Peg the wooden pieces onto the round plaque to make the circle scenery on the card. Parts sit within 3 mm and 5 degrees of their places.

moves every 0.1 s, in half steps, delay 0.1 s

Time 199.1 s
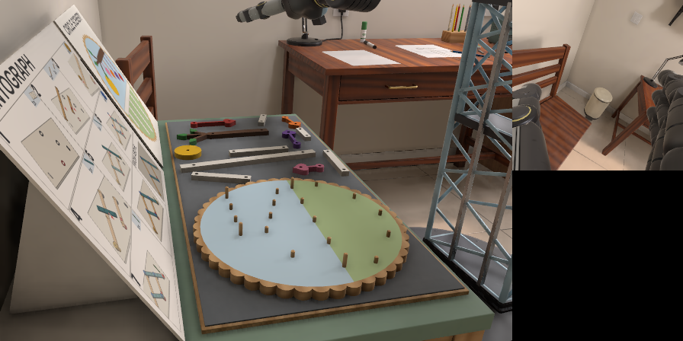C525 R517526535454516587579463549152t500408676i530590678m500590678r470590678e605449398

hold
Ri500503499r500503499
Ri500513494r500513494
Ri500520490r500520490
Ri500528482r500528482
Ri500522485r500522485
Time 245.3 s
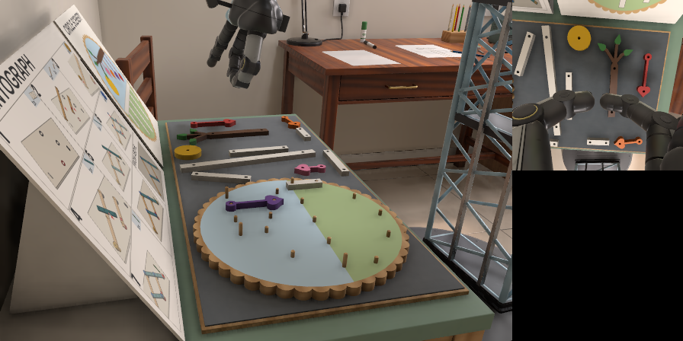C525 R494562477474596492474501597006t500484658i530624657m500513660r470624657e580443406

R450538583515502473500
R457552570514500472500
R463562557511500475500
R477562538507500484500
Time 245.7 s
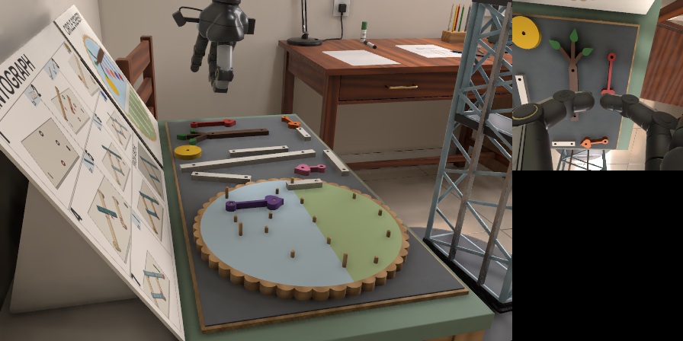C525 R483570495492600501474496596006t500484658i530625657m500513660r470625657e561452418

R491546517
R499526503500500500500
hold
hold
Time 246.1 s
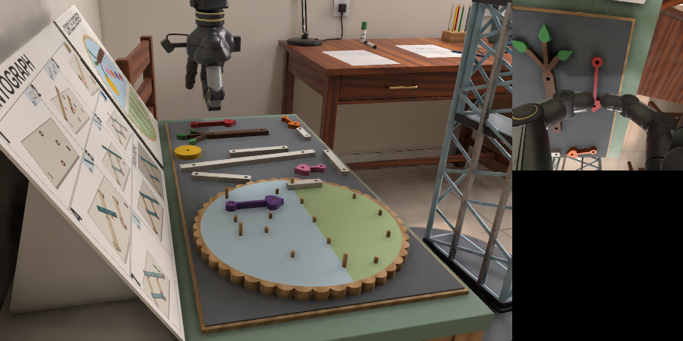C525 R481581500499600504474496596006t500484658i530625657m500513660r470625657e554459425

hold
R503512501500502500500
R505526502
R505532502500502500500
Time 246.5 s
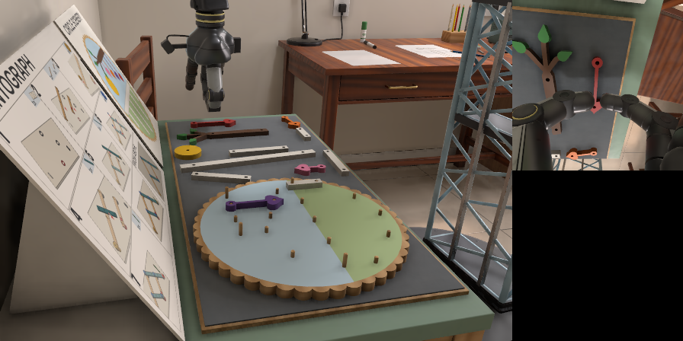C525 R481582500499600504474496596006t500484658i530625657m500513660r470625657e554459425

R504530500
R502524499e507518501
R500518500
R500510500
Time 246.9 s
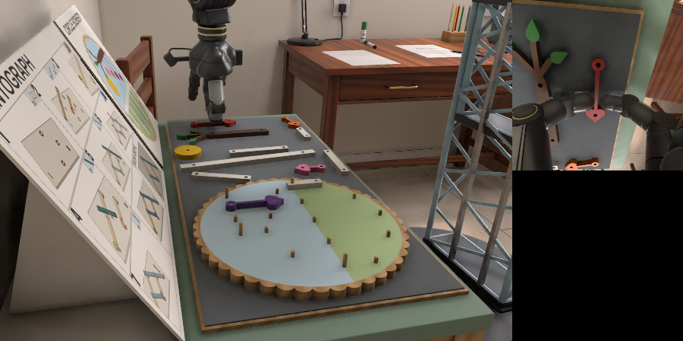C525 R481588500499600504475496597006t500484658i530625657m500513660r470625657e554463426

R501506502
hold
hold
Rt500502499m500499500
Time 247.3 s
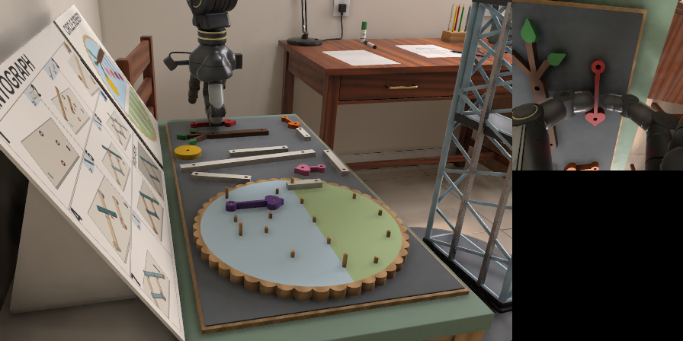C525 R481590500499600504475496597006t500484658i530625657m500513660r470625657e554464427

Rt500506499m500495500
Rt500505500
Rt500505500m500495500
Rt500504500m500497500
R500498500t500501499i500498502m500497498r500498502
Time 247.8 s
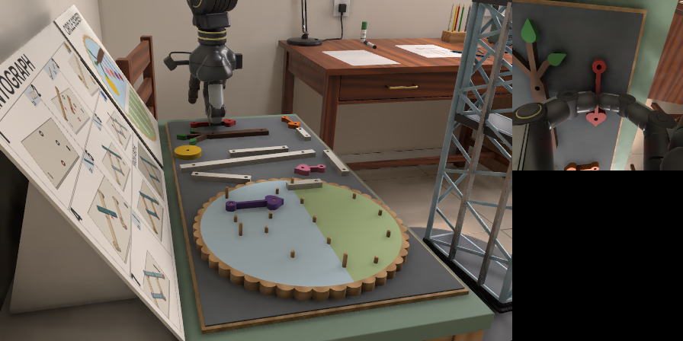C525 R481590500499600504475496597000t500488658i530625657m500510661r470625657e554464427

R500494500i500495505r500495505
R500486500t500502498i500493506m500495497r500493506
R502480499
R502474499t500502499i500496503m500496498r500496503
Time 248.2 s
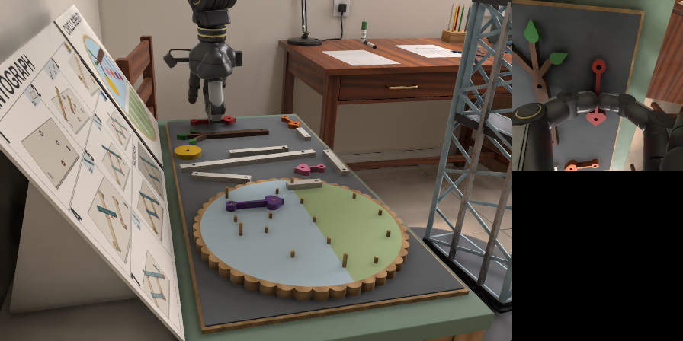C525 R481588500499600504475496597000t500488658i530619662m500509660r470619662e554463426

R500474500i500496503r500496503
R498484501i500496503r500496503
Ri500496503r500496503
R501500502i500496503r500496502
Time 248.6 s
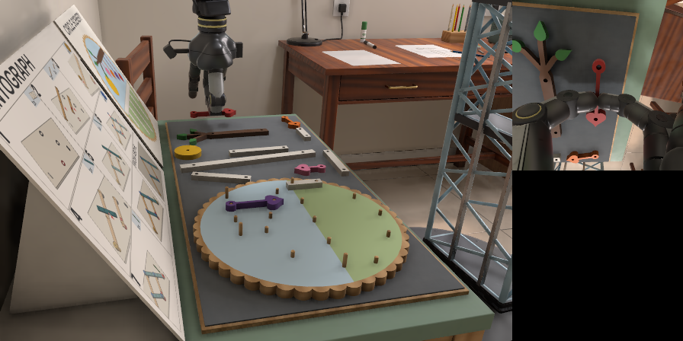C525 R482584500499600504475496597000t500488658i530615665m500509660r470615665e555460425

Rr500497502
R500496500r500497502
R502486495
R505472484500500504500r500498501
